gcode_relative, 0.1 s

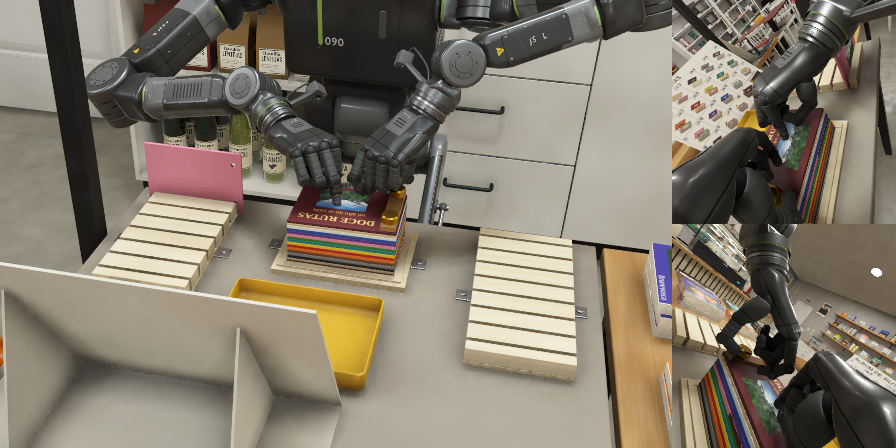R 497 59 883, 36 44 -82, 52 64 57, 0, tips 21 44 80, 17 48 124, 6 44 74, -10 40 66, -22 38 59. L 463 124 883, 2 -2 -100, -73 69 -3, 19, tips 17 -23 106, 17 -70 108, 6 -44 74, -10 -40 66, -21 -39 60. Camera 1547 304 1531, -82 -19 -54, -24 97 2

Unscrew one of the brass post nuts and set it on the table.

T1 G91 G1 X0.0 Y-0.1 Z0.0
T2 G91 G1 X3.6 Y6.9 Z0.3 A0.8 B0.6 C0.0 S18.9
